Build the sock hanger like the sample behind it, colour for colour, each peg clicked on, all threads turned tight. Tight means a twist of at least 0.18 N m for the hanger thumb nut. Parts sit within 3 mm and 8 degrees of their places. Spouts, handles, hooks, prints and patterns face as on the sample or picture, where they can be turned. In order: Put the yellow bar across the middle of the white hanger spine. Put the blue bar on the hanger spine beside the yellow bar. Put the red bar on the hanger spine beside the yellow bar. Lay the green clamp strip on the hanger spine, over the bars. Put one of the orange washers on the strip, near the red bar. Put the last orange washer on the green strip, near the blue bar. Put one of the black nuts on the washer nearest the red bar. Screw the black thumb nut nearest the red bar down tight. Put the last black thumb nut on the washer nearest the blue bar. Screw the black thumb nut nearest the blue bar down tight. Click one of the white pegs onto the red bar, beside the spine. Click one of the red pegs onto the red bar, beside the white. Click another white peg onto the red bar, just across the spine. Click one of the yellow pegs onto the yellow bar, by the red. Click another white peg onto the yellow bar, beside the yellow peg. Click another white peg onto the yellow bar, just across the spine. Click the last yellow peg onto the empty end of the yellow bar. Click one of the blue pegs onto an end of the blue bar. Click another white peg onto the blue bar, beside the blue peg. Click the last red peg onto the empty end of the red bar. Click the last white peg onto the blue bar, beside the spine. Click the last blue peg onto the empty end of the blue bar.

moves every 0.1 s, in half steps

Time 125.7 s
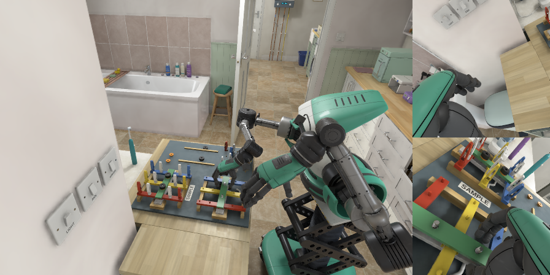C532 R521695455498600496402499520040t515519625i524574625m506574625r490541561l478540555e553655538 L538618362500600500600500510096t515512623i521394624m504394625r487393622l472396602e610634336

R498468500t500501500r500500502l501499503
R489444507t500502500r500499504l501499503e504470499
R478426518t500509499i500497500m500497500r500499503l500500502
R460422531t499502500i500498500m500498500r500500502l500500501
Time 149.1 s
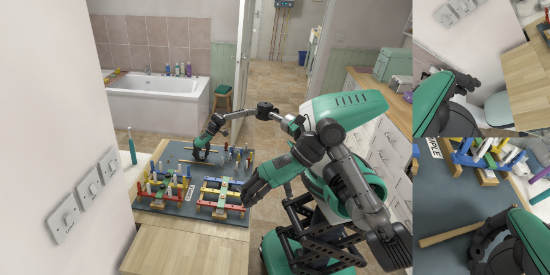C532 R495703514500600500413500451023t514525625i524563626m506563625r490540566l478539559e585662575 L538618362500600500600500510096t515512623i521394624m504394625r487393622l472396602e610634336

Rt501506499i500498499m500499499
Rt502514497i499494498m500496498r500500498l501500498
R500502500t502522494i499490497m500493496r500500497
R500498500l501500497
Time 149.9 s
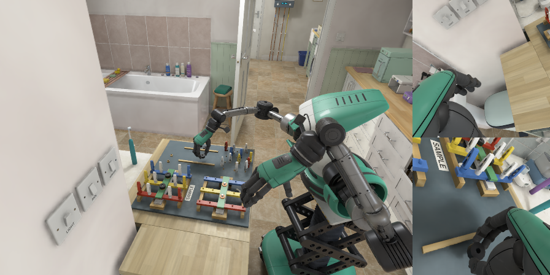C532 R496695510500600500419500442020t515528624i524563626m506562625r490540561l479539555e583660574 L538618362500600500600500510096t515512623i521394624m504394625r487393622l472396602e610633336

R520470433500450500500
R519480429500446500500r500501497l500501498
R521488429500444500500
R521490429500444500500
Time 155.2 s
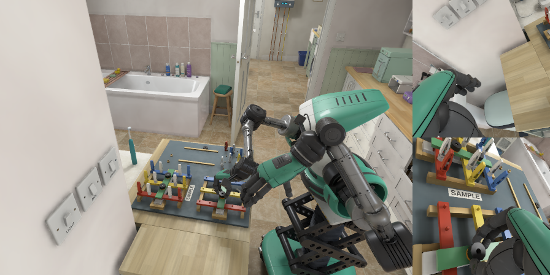C532 R518690436499600500439500579021t513527624i524563625m506563625r490543556l478542551e554635498 L538618362500600500600500510096t515512623i521394624m504394625r487393622l472396602e610633336

R501502498501568498500t500499500i500501500e509516444
R501500498501526498500t500498500i500502500m500502500
R502496500500468500500t500498500i500502500m500502500
R502496500498416500500t501495500i500507500m500506500r500499501l500499501
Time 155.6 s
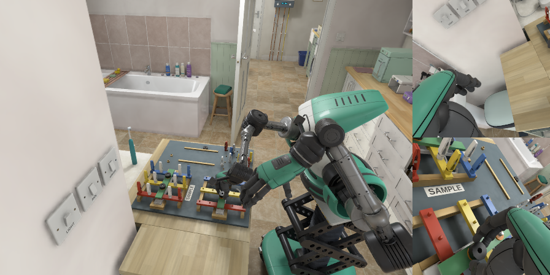C532 R517691436500600501462499592025t513525624i524565626m506566625r490543556l478542551e554636494 L538618362500600500600500510096t515512623i521394624m504394625r487393622l472396602e610634336

R500496502499394502500t501497500m500506499r500499502l500500503e494472584
R500498502500390502500i500504500m500504500r500498506l500499504
R500500500500390500500t501500500m500501500r500499504l501498506
R500500500500388500500r500499506e503502600
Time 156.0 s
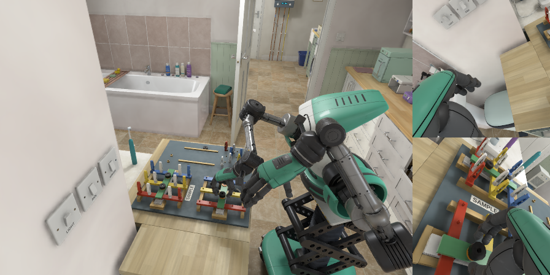C532 R518690436500600501405500530034t514522624i524571626m506571625r490541561l478541555e553632513 L538618362500600500600500510096t515512623i521394624m504394625r487393622l472396602e610634336

R500498500500388500500i500499500r500499505l501500502
R500496502500390500500l500500502
R500500502500392500500e507540585
R498502500500394500500
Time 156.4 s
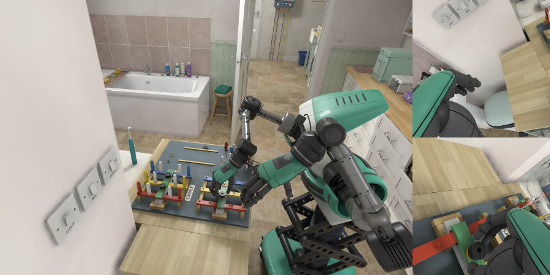C532 R518690436500600502413501450034t514522624i524571626m506571625r490540565l478540559e555637532 L538618362500600500600500510096t515512623i521394624m504394625r487393622l472396602e610634336

R498500500498400499500l501499501
R498498500498404499500e498544523
R498498500500402498500
R498498499500400498500e479570472
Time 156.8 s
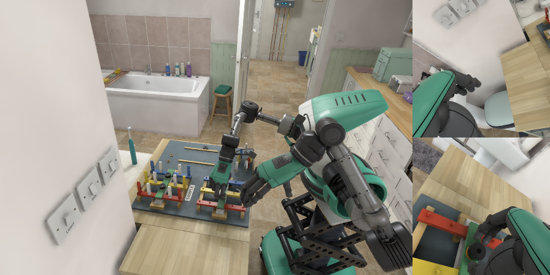C532 R518690436499600501469501405034t514522624i524570626m506571625r490540566l479539560e554647538 L538618362500600500600500510096t515512623i521394624m504394625r487393622l472396602e610633336

R498504500500398498500
R498504500500394500500
R500500500500390500500
R502500500500388500500e483500391
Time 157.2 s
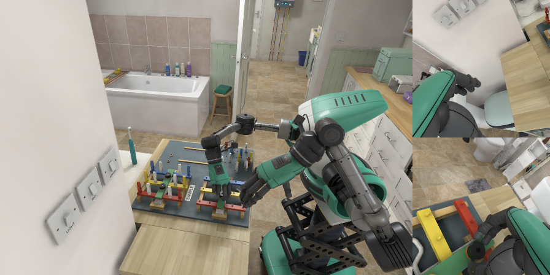C532 R518690436500600501535501406034t514522624i524570626m506571625r490540566l479539560e549658524 L538618362500600500600500510096t515512623i521394624m504394625r487393622l472396602e610634336

R502500500500388500500t501504501i500494500m500495500
R502498500502388501500e504476367
R502500500502408500500t501504500i500494500m500495500
R502498500502452500500t500506500i500494500m500495500
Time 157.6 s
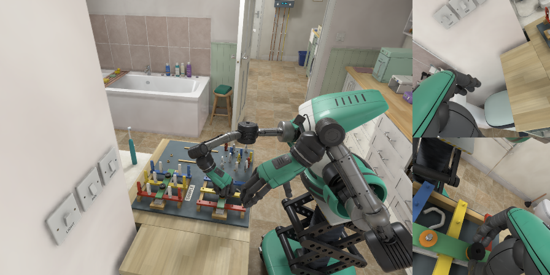C532 R518690436501600499594499467025t515525625i524565626m506566625r490540566l479539560e549655499 L538618362500600500600500510096t515512623i521394624m504394625r487393622l472396602e610634336

R500498502502486501500t500501500i500494500m500495500
Ri500498500m500495500
Ri499499499m500498500
Rt500511497i499494498m500497498l500500499
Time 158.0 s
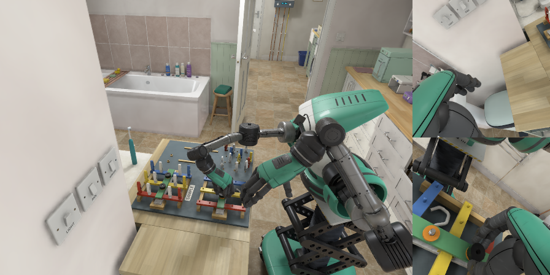C532 R518690436500600500596500473023t515525625i524563626m506562626r490540566l479539560e550654496 L538618362500600500600500510096t515512623i521394624m504394625r487393622l472396602e610634336

Rt501518495i498491497m500495497r500500497l500500497
R498500500t501518495i499490497m500494497l501500497
Ri498490497r500500497
Rr500500497l501501497
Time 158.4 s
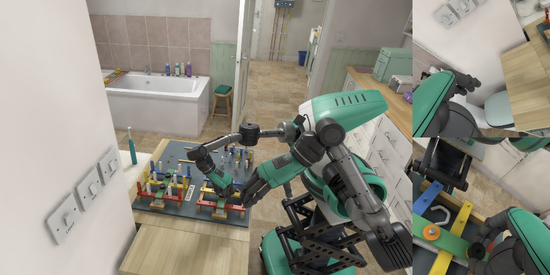C532 R518690436500600500596500473020t515527624i524562626m506562625r490540563l479539557e550654496 L538618362500600500600500510096t515512623i521394624m504394625r487393622l472396602e610634336

Ri498489497m500493497
Rt501517496r500500497l500500498
R498498500500506500500t501517495r500500497l500500498
R498500500500540502500t501518495l500500498
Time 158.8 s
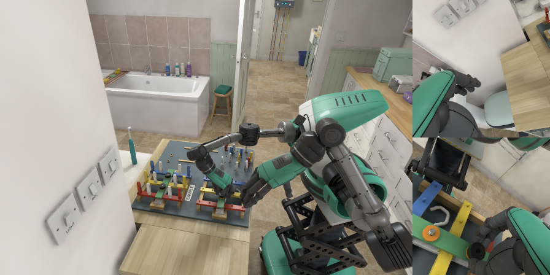C532 R518690436500600501596500471020t515527625i525562626m506562625r491540559l479539554e550654497 L538618362500600500600500510096t515512623i521394624m504394625r487393622l472396602e610634336

R498500500500582502500m499492497r500501498l500501498e487510604
R499502502498606500500t502520494i497488496m499491497
R499502502498610500500t503521493i497487495r499501499l500501499
R498504500498610500500m500491496r499501499l500501499e514496614
